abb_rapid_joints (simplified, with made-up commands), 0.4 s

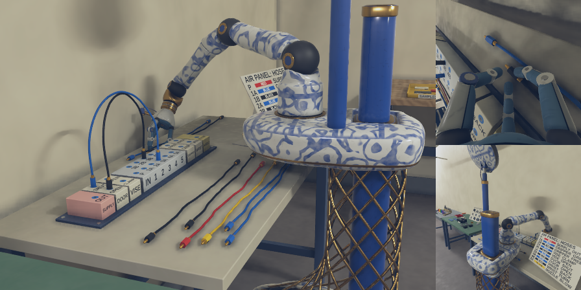R joints 38 72 20 70 26 55 57, 606 -89 27, 16 65 -74, -19 -71 -67, 24, tips 0 -20 147, 17 10 147, -17 10 147. Torso joints 596. Base. Camera -128 1542 530, 27 -92 -27, -96 -28 -3
MoveAbsJ [38.2,71.9,20.2,70.0,26.4,54.9,56.6], v10, fine, tool0;
g_MoveTo 24.3;
Set_thumb [0.0,-20.3,146.5];
Set_index [17.4,9.9,146.9];
Set_middle [-17.2,10.4,146.6];
Set_torso [595.9];
Set_base [0.0,0.0,0.0];

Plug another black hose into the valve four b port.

MoveAbsJ [37.9,72.8,19.9,68.0,23.9,59.6,53.8], v40, fine, tool0;
g_MoveTo 24.7;
Set_thumb [0.0,-20.9,146.9];
Set_index [17.2,10.0,146.9];
Set_middle [-17.9,10.2,146.7];
Set_base [0.0,-0.1,0.0];
